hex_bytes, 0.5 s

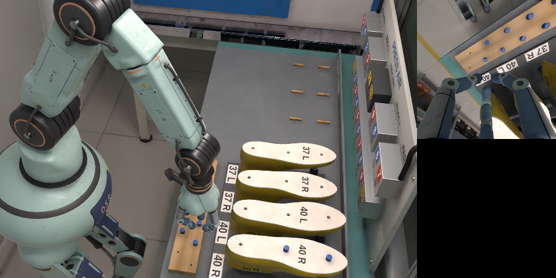R -19 994 641, 0 100 0, 94 0 35, 20, tips 0 -18 147, 16 9 147, -16 9 147. Base. Camera 1137, 0 74 68, 100 0 0

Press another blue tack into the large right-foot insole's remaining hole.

877783BF9800800800DBF800800800800800800800800800800800800
